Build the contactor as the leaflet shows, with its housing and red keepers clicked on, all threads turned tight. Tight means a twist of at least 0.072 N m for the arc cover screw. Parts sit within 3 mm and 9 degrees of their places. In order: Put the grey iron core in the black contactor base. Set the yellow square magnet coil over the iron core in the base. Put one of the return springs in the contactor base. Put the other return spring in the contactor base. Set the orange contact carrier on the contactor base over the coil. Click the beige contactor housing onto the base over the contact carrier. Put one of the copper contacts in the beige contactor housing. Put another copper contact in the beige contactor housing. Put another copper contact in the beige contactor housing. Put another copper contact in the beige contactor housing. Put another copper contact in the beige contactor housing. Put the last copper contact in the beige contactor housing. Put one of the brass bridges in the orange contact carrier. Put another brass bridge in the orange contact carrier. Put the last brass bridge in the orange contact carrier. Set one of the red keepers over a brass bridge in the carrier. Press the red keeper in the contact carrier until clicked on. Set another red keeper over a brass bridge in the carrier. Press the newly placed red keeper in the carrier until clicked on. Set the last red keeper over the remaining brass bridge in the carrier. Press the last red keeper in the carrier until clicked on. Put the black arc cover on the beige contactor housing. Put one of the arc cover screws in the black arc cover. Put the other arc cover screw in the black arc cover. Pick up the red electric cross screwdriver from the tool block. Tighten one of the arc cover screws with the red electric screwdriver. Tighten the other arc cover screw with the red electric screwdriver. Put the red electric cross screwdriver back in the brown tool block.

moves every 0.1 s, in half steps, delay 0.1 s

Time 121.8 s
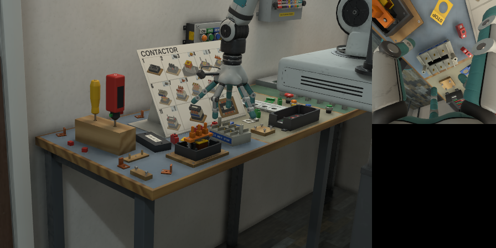C518 R540613640500600500569500572125t500429647i613464629m541557647r458557647l387463629e571460606

R509536507500510500500
hold
R502498498
hold
hold
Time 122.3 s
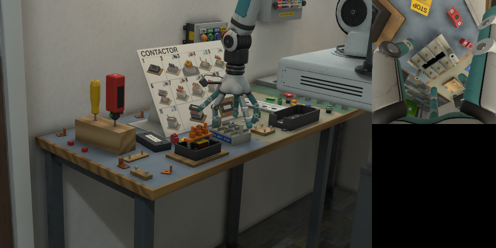C518 R543621643500600500578500562125t500429647i613464629m541557647r458557647l387463629e569465611

hold
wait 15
R502520502
R502540502
R502546500
R502536500
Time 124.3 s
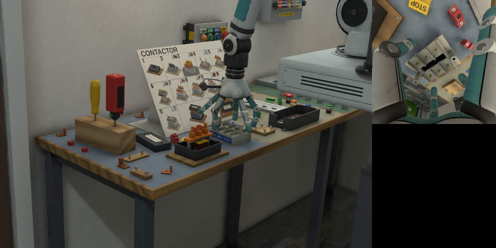C518 R543625643500600500578500563125t500429647i613464629m541557647r458557647l387463629e567468614

R502520500
hold
R502498500
hold
Rt500505500m500499500r500499500
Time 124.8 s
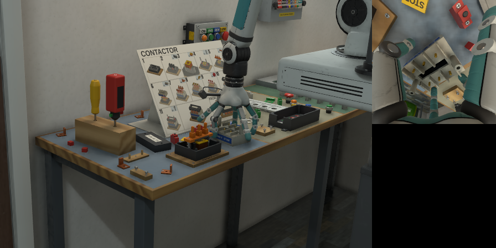C518 R543631643500600500578500563125t500429647i613464629m541557647r458557647l387463629e565472616

Rt500508500m497496500r502497500
Rt500511500m495494500r505494500
Rt500509500m494492500r506492500
Rm494491500r507491500
Rt500503500m494491500r507491500
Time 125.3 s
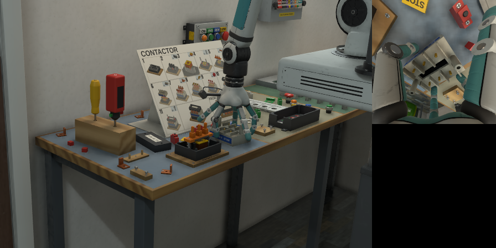C518 R543630643500600500578500563109t500440647i613464629m537551647r462552647l387463629e565472616

Rt500503500m493491500r507491500
Rt500505500m493491500r507491500
Rt500508500m494492500r499500500
Rt500501500m500499500r500499500
Rt500517497i498500501m493489497r508487497l503501503
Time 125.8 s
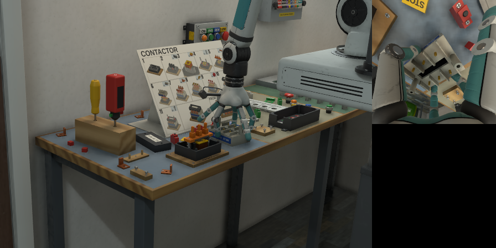C518 R543630643500600500578500563089t500445647i613464629m529540647r469543647l387463629e566472616

Rt500532490i496501504m485477491r518475491l506502505
Rt500543482i494502505m479469485r523468485l506502505
Rt500542483i494502505r521469486l506502505
Rt500543482i494502505m479468485r520467485l506502505
Ri494502505m480467485r520466486l506502505
